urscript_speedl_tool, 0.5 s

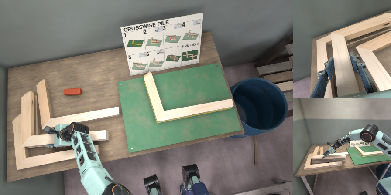R -505 989 74, -74 67 -6, -8 0 100, 50. Base. Camera 1061, -2 96 28, 100 2 0

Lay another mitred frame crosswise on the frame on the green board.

speedl(in_tool([-0.009, 0.012, -0.052, -0.16, -0.01, 0.12]), a=5)
rq_move(181)
set_base([0.000, 0.000, 0.000])
